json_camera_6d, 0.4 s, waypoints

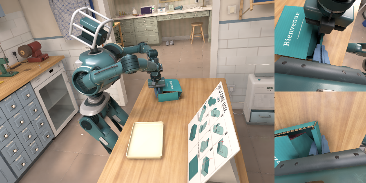R 141 25 1364, 15 86 49, -99 12 8, 9. L 134 -69 1410, 11 97 -20, -99 13 9, 2. Base. Camera 1607, -15 -86 -49
{"right": {"position": [0.141, 0.025, 1.364], "rotation": [-0.007, 0.494, -0.870, -0.989, 0.123, 0.078], "gripper": 0.009}, "left": {"position": [0.134, -0.069, 1.410], "rotation": [-0.114, -0.184, -0.976, -0.988, 0.127, 0.092], "gripper": 0.002}, "base": [0.000, 0.000, 0.000]}

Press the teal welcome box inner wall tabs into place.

{"right": {"position": [0.141, 0.024, 1.364], "rotation": [-0.005, 0.494, -0.870, -0.990, 0.123, 0.076], "gripper": 0.024}, "left": {"position": [0.137, -0.059, 1.415], "rotation": [-0.108, -0.170, -0.980, -0.989, 0.120, 0.088], "gripper": 0.004}, "base": [0.000, 0.000, 0.000]}
